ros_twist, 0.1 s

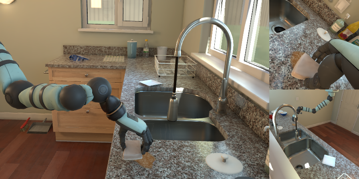R 624 -210 976, 0 1 -100, 99 11 0, 46, tips 15 14 125, 23 75 125, 5 75 126, -13 71 122, -33 69 110. Base. Camera 613 -909 1394, 1 96 -30, 100 0 3

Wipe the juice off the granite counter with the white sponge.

twist: {linear: {x: 0.002, y: -0.014, z: -0.100}, angular: {x: 0.00, y: 0.00, z: 0.00}}
gripper: {position: 0.030}
thumb: {thumb_x: 0.000, thumb_y: 0.000, thumb_z: 0.000}
index: {index_x: 0.000, index_y: 0.000, index_z: 0.000}
middle: {middle_x: 0.000, middle_y: 0.000, middle_z: 0.000}
ring: {ring_x: 0.000, ring_y: 0.000, ring_z: 0.000}
little: {little_x: 0.000, little_y: 0.000, little_z: 0.000}
cmd_vel: {linear: {x: 0.000, y: 0.000}, angular: {z: 0.00}}
